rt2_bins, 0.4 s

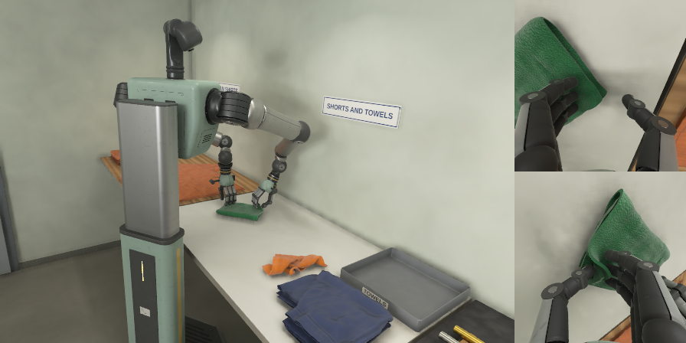R 486 -195 40, -30 31 -90, -62 65 44, 15, tips 0 -17 144, 23 16 146, 0 15 146, -23 14 147. L 484 -3 37, -2 -5 -100, 57 82 -5, 67, tips 0 43 145, 23 -42 147, 0 -41 146, -23 -42 147. Base. Camera -1009 -755 722, 89 35 -30, 37 -93 5

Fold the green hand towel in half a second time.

0 129 126 127 128 128 128 248 128 131 128 128 124 128 128 124 128 128 124 128 128 128 128 128 128 128 119 128 128 128 128 128 128 128 128 128 128 128 128 128 128 128
